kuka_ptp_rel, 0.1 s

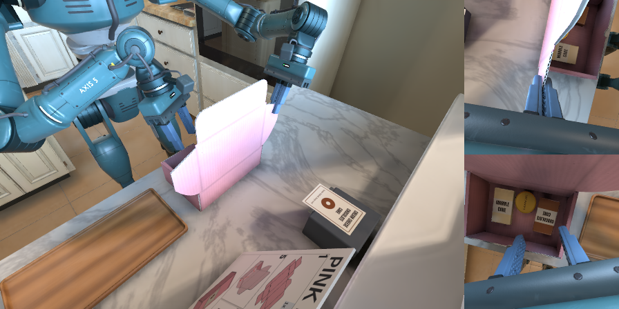R joints 44 17 -50 109 39 -104 36, 452 -39 167, 27 15 -95, 41 -91 -3, 51. L joints 55 33 -41 77 76 -96 -59, 544 186 185, 0 -41 -91, -100 0 1, 2. Torso joints 464. Base. Camera 822 -264 511, -50 52 -69, 72 70 1

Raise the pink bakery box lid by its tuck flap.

R: PTP_REL {A1 3.34, A2 1.84, A3 -0.09, A4 0.01, A5 5.76, A6 0.77, A7 -5.33}
L: PTP_REL {A1 -0.09, A2 -0.01, A3 -0.03, A4 -0.07, A5 -0.04, A6 0.11, A7 -0.09}
L: GRIP(3.9)
SET_torso({t1 1.0})
